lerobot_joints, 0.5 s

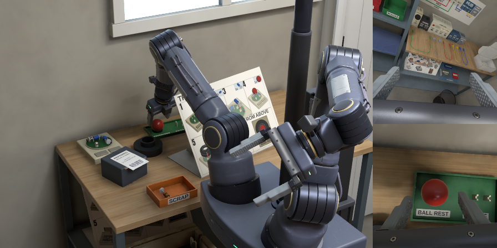R joints 74 36 -33 85 52 24 -53, 7 -776 64, -4 -43 -90, -99 -13 11, 72. L joints 60 -33 9 104 54 75 127, 346 332 520, 84 -29 -45, -10 -91 40, 110. Torso joints 587. Base. Camera 942 1181 1172, -42 -78 -46, -88 48 0
{"right_j1.pos": 73.6, "right_j2.pos": 36.0, "right_j3.pos": -33.2, "right_j4.pos": 85.0, "right_j5.pos": 51.9, "right_j6.pos": 23.9, "right_j7.pos": -52.7, "right_grip.pos": 66, "left_j1.pos": 60.0, "left_j2.pos": -32.6, "left_j3.pos": 9.5, "left_j4.pos": 104.4, "left_j5.pos": 54.1, "left_j6.pos": 74.8, "left_j7.pos": 126.9, "left_grip.pos": 100, "t1.pos": 587.4, "forward.pos": 0.0, "left.pos": 0.0, "turn_left.pos": 0.0}

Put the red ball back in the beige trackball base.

{"right_j1.pos": 76.3, "right_j2.pos": 40.7, "right_j3.pos": -30.7, "right_j4.pos": 80.8, "right_j5.pos": 53.7, "right_j6.pos": 23.0, "right_j7.pos": -53.5, "right_grip.pos": 66, "left_j1.pos": 60.0, "left_j2.pos": -32.5, "left_j3.pos": 9.4, "left_j4.pos": 104.4, "left_j5.pos": 54.1, "left_j6.pos": 74.8, "left_j7.pos": 126.9, "left_grip.pos": 100, "t1.pos": 587.4, "forward.pos": 0.0, "left.pos": 0.0, "turn_left.pos": 0.0}
